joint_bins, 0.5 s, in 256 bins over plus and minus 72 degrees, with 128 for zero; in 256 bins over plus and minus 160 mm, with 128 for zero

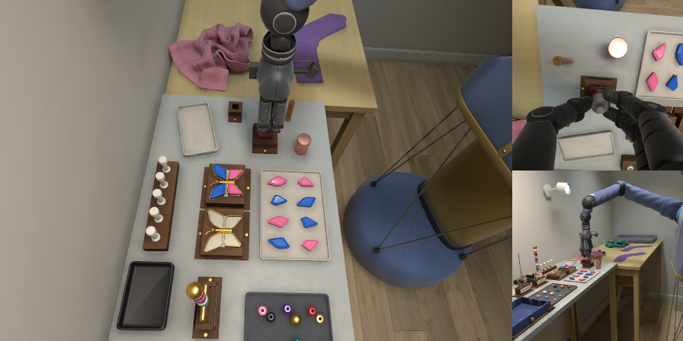R joints 117 29 -113 108 -74 19 87, 732 -108 89, 1 0 -100, 18 98 0, 14, tips 0 -18 176, 15 17 177, -15 19 177. Torso joints 543. Camera 873 327 637, -14 -47 -87, -98 18 6

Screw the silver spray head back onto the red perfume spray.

124 129 134 128 123 126 217 0 128 128 128 128 128 128 128 128 128 129
